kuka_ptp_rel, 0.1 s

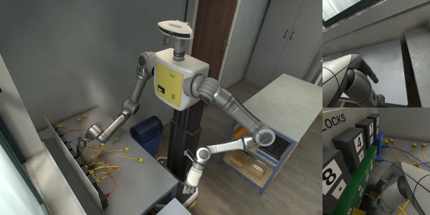R joints 12 12 -21 82 -20 -79 130, 627 -309 54, 49 16 -85, -4 -98 -20, 4, tips 16 37 134, 18 64 135, 7 49 68, -11 47 60. L joints -34 53 -30 132 -18 -57 92, 301 370 117, 9 -15 -98, -86 -50 0, 18, tips 15 -27 135, 16 -75 136, 7 -47 80, -11 -43 72. Torso joints 916. Base. Camera 845 702 1146, -55 -57 -61, -74 67 4

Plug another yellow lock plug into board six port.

R: PTP_REL {A1 0.04, A2 -0.01, A3 0.00, A4 -0.07, A5 0.01, A6 0.01, A7 0.00}
R: GRIP(0.0)
R: SET_thumb({thumb_x -2.0, thumb_y -7.9, thumb_z 5.0})
R: SET_index({index_x -2.3, index_y 7.0, index_z 5.1})
R: SET_middle({middle_x 0.0, middle_y 0.0, middle_z -1.1})
R: SET_ring({ring_x 0.0, ring_y -0.1, ring_z -1.0})
L: PTP_REL {A1 0.05, A2 0.01, A3 -0.01, A4 -0.02, A5 0.05, A6 -0.02, A7 -0.01}
L: GRIP(17.8)
